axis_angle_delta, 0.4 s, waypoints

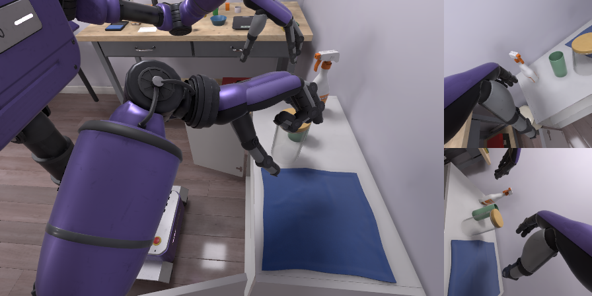R 816 -93 1046, 64 -13 -76, 57 74 36, 135, tips 26 1 218, 41 163 219, 11 163 219, -17 71 115, -38 69 104. L 795 404 1010, 0 0 -100, -100 0 0, 168, tips 26 19 216, 37 -182 218, 7 -183 219, -22 -184 213, -49 -181 180. Camera 693 -455 1427, -8 65 -75, 100 8 -4

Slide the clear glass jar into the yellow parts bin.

right position: -3.1 4.6 -2.1; rotation: -0.36 -0.55 0.75 24.7; gripper: 13.6; thumb: 0.0 0.0 0.0; index: 0.0 0.0 0.0; middle: 0.0 0.1 0.0; little: 0.0 0.0 0.0
left position: 0.0 0.0 0.0; rotation: 0.22 -0.95 0.21 0.1
